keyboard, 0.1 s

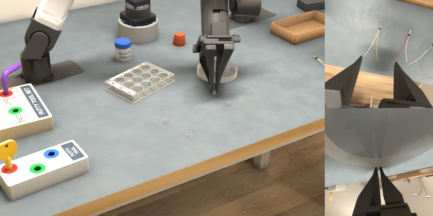R 119 573 984, 4 75 -66, 100 0 5, 7. L 417 474 1101, -2 100 2, 84 1 54, 75. Camera 1386, 1 54 84, 100 -2 0

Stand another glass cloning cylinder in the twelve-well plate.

R> i1 x7
